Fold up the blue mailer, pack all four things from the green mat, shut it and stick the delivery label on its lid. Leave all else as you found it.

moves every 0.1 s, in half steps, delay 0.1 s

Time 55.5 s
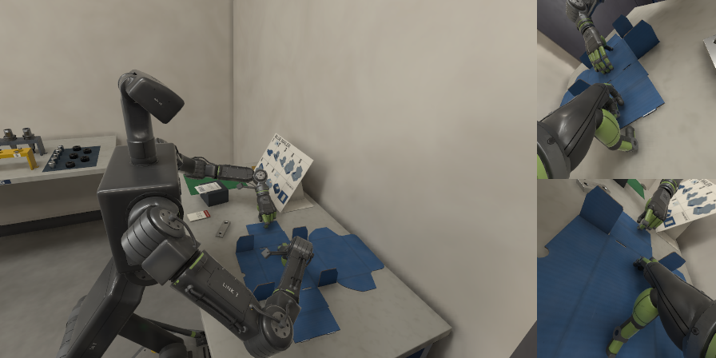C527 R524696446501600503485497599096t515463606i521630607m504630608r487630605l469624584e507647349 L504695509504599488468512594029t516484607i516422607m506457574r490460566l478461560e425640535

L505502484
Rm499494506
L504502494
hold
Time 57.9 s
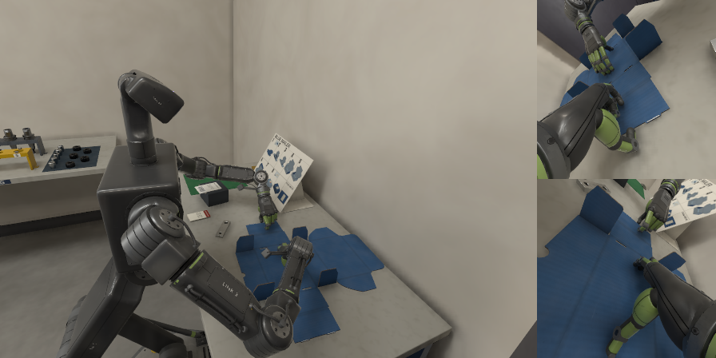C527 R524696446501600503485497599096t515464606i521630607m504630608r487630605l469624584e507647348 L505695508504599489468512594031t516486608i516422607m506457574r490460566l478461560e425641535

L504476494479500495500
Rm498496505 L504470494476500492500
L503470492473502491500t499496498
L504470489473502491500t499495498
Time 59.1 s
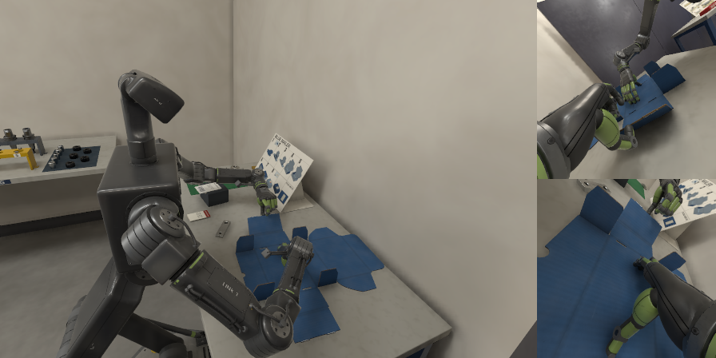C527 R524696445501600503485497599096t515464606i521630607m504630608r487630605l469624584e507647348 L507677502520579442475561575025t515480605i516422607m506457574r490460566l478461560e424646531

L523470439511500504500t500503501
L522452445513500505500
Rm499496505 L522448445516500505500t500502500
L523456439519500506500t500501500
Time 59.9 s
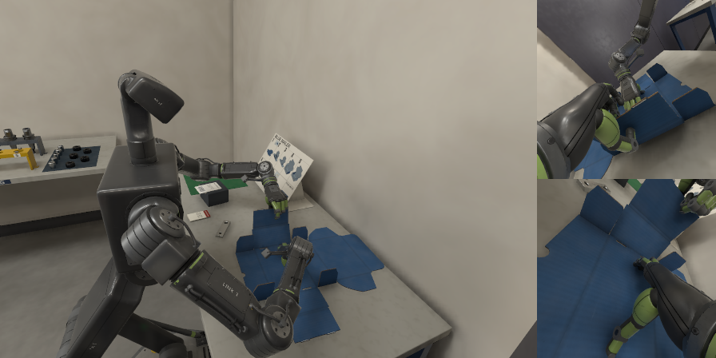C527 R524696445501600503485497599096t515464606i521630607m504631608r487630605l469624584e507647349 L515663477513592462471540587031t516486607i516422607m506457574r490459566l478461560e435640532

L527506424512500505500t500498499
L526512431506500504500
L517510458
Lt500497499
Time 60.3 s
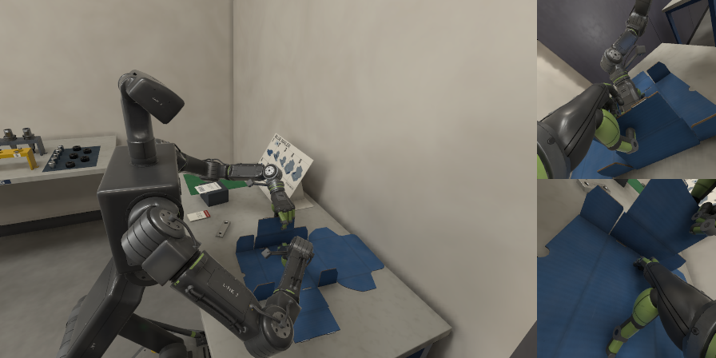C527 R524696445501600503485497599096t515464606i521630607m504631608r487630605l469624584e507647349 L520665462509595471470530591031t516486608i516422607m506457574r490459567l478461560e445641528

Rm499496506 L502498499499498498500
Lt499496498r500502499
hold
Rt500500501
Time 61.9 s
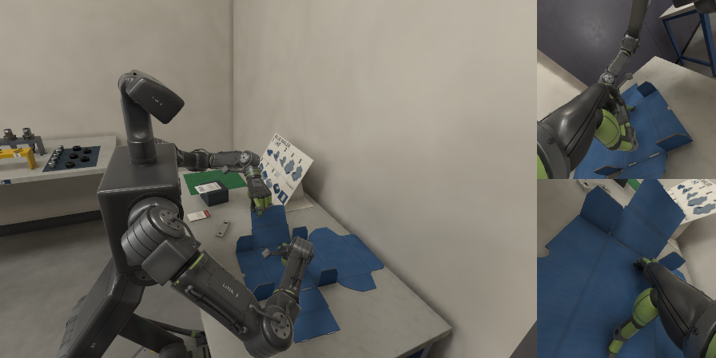C527 R524696445501600503485497599096t515464606i521630607m504631608r487630605l469624584e507647349 L492651462511595471468531590029t516484607i516422607m506457574r490460566l478461560e421632540

Rt501500500 L438558455498500501500e454512498
L449570460498498501500
L467584474
L481594485
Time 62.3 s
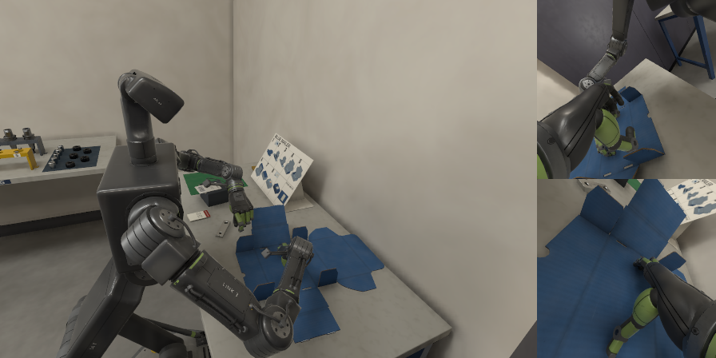C527 R524696445501600503485497599096t515464606i521630607m504631607r487630605l469624584e507647349 L479665453511595471467531589029t516484607i516422607m506457574r490460566l478461560e412636539

L492598493
Rt501500500 L500590500
L517548507
Rt501499500 L532500511
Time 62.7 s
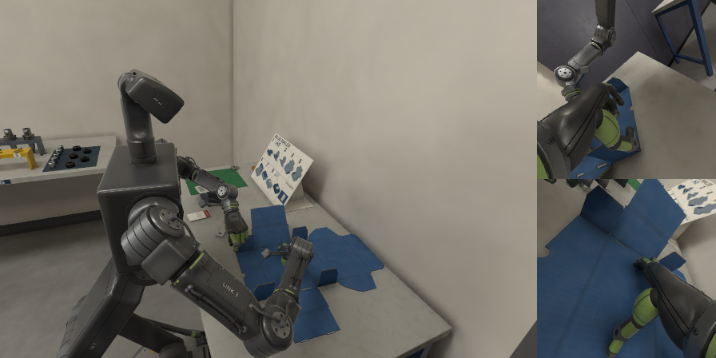C527 R524696445501600503485497599096t515463605i521630607m503631607r487630605l469624584e507647349 L478684452511595470467532589029t516484607i516422607m506457574r490460566l478461560e409642535

Rm499495505 L538474513
L538470513
L540470514t499500500
Rt499500500 L541470515t497500500
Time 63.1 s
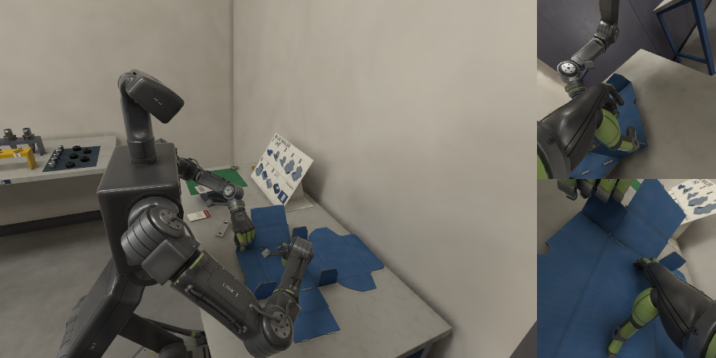C527 R524696445501600503485497599096t515463605i521630607m503631607r487630605l469624584e507647349 L484680454511595470467532589029t519484607i516422607m506457574r490460566l478461560e415642535

Rm500495506 L544474516
L548478516t495500500
Rt500500499 L549482518t494500500
L549488518t494500500
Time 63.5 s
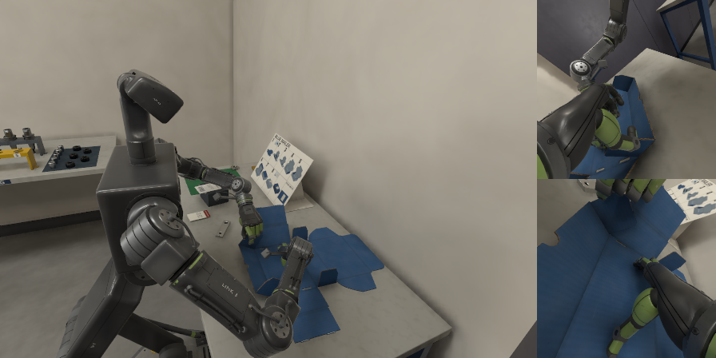C527 R524696445501600503485497599096t514463605i521630607m503631608r487630605l469624584e507647348 L492674456511595471466531589029t519484607i516422607m506457574r490460566l478461560e421642535

Rt501500499 L551494517t494500499
L551500517
L549506518t495501499
Rm500494506 L547510519
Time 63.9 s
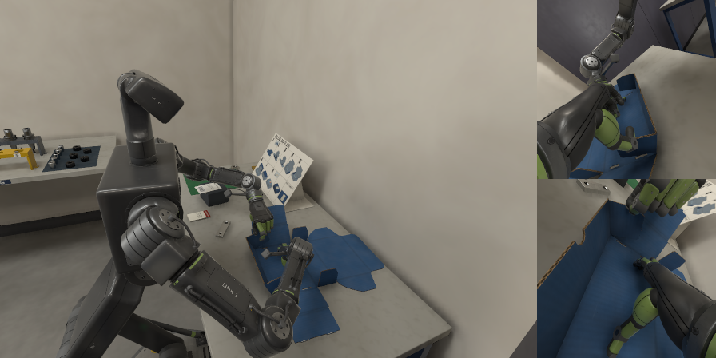C527 R524696445501600503486497599096t514463605i521630607m504631608r487630605l469624584e507647348 L502672460511595471467531589028t515483607i516422607m506457574r490460566l478461560e428643533

L546516517500500500500t498501500
Rt501499499m500493505 L541520515
L527518509t500501500
L509512505t501501500
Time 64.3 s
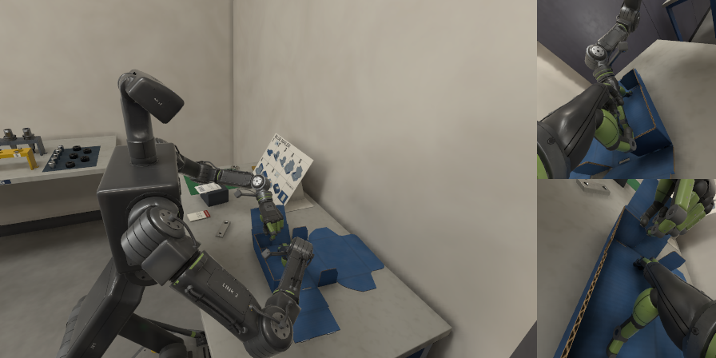C527 R524696445501600503486497599096t515463605i521630607m504631608r487630605l469624584e507647348 L511675463511595471467531589029t513484607i516422607m506457574r490460566l478461560e433644530

Rm499493506 L501508502
Lt502501500
hold
Lt503502500
L498500501
Rm499492506 L501466502
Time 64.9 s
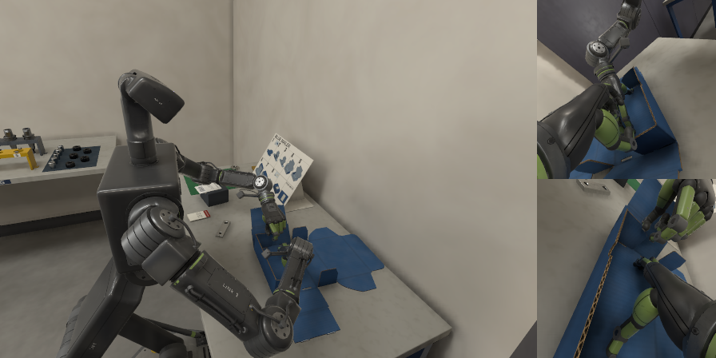C527 R524696445501600503485497599096t515463605i521630607m504631607r487630605l469624584e507647348 L512675463511595471467531589029t514483607i516422607m506457574r490460566l478461560e433644530

L508430503t502502500
L535426512501496497500t501501500
L563446523504490494500t500499500
Rm499492507 L581474529503488492500e545484491
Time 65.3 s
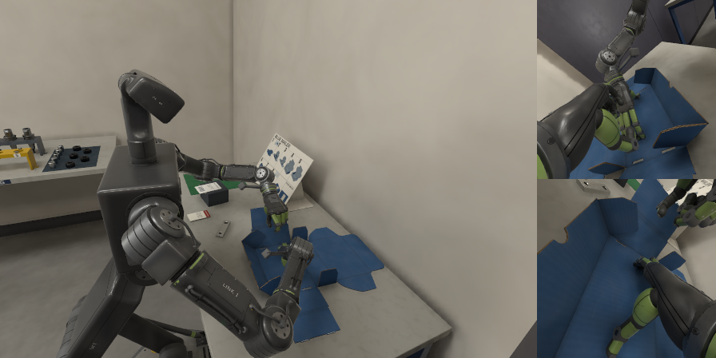C527 R524696445501600503485497599096t515463605i521630607m504631607r487630605l469624584e507647348 L516663465513595472465531589030t517485607i516422607m506457574r490460566l478461560e439640531

L589496532505486491500t499499500
L593506534506486490500
L593506534505486488500
L593506534505484488500
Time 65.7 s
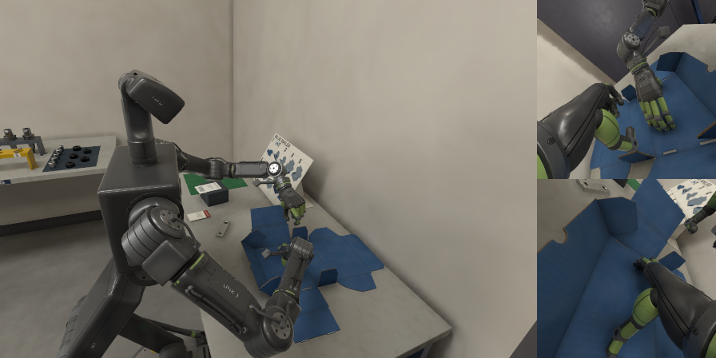C527 R524696445501600504485497599096t515463605i521630607m504631608r487630605l469624584e507647348 L536662471522595477459530586029t516484607i516422607m506457574r490460566l478461560e450638526

L592508533505484488500
L590512533505486488500
L585522532505486488500
L563552523506486490500
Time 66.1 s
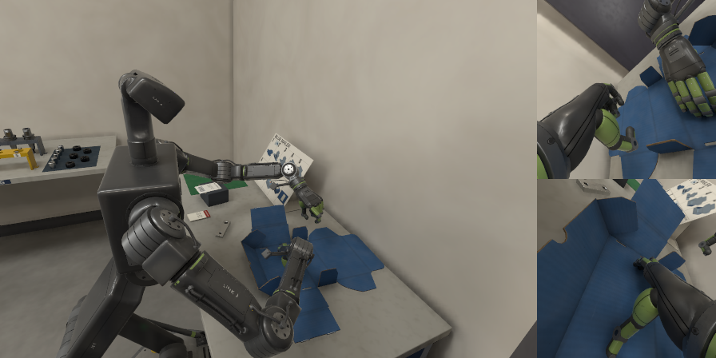C527 R524696445501600504485497599096t515463605i521630607m504631608r487630605l469624584e507647348 L556664478531593482452531582029t516484607i516422607m506457574r490460566l478461560e460637519

Rt499500500 L538578514506488490500
Rm498491507 L517596507504492494500e498532474
L501592502
L482550495502502499500
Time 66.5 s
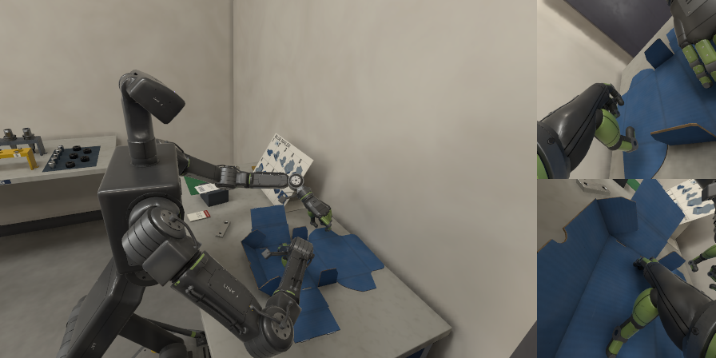C527 R524696445501600504485497599096t515463605i521630607m504631608r487630605l469624584e507647348 L564680481536592487448531579029t516484607i516422607m506457574r490460566l478461560e461642513

L468500489502506499500
Rm498491506 L463474489500508500500
L461474488498510501500
Rm498491506 L465472488500512500500
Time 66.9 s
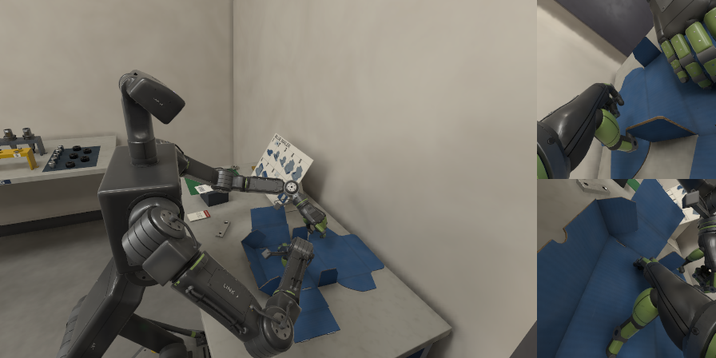C527 R524696445501600504485497599096t515463605i521630607m504631608r487630605l469624584e507647348 L557681479536592486451531582029t515484607i516422607m506457574r490460566l478461560e456644517

L464472486500512500500
L462472486501510497500t503501500
L457476486502510495500
L452482484502510495500
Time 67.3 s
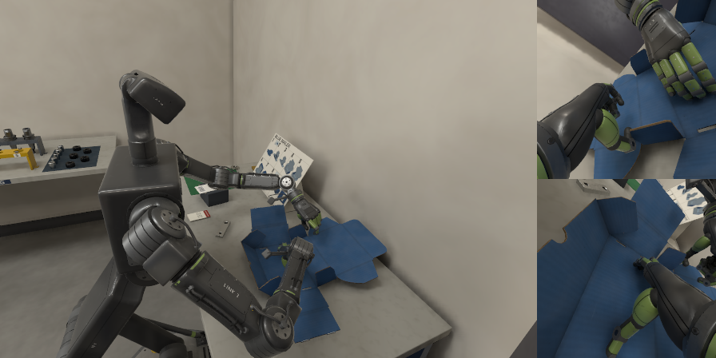C527 R524696445501600503485497599096t515463605i521630607m504631608r487630605l469624584e507647348 L550675476537591484459531586028t511483607i516422607m506457574r490460566l478461560e451643521

Rt498500500m497491507 L452490484502508495500t508501500
L451496482504506494500e460502522
L448504481503502492500t510502500e455504522
L449512483501500493500t510502500
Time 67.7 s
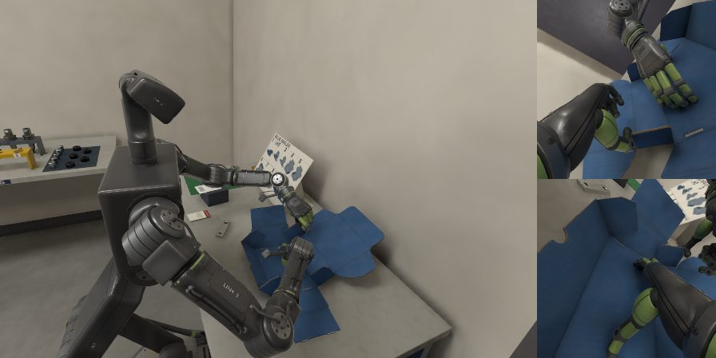C527 R524696445501600503485497599096t515463605i521630607m504631608r487630605l469624584e507647348 L540671473543589486467530589028t512482606i516422607m506457574r490460566l478461560e443643526

L449518483501498493500t510503500
L452526484501496493500t510503500
L457532486
Rm499490507 L474534493497498499500t507503500
